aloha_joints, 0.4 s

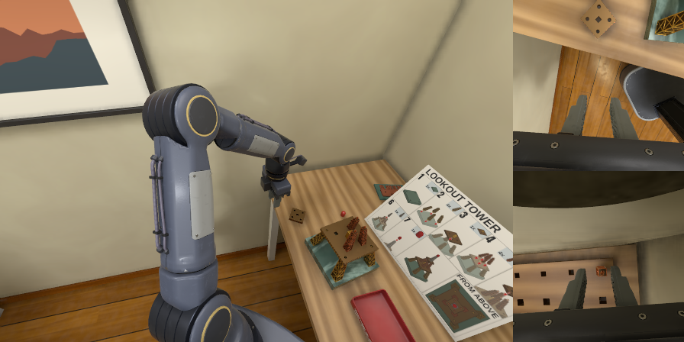R joints 68 52 -6 39 12 59 -32, 320 -811 132, 26 -13 -96, -68 -73 -9, 31. L joints 8 30 2 100 -27 51 -22, 467 276 182, 0 0 -100, -54 -84 0, 30. Torso joints 584. Base. Camera 39 45 801, 58 41 -71, 58 -82 0
[0.140, 0.526, 0.032, 1.745, -0.478, 0.890, -0.381, 0.27, 1.179, 0.900, -0.109, 0.676, 0.207, 1.036, -0.563, 0.28, 0.584, 0.000, 0.000, 0.000]

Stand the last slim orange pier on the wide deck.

[0.140, 0.526, 0.032, 1.746, -0.478, 0.890, -0.381, 0.27, 1.193, 0.959, -0.098, 0.682, 0.213, 0.976, -0.591, 0.28, 0.585, 0.000, 0.000, 0.000]
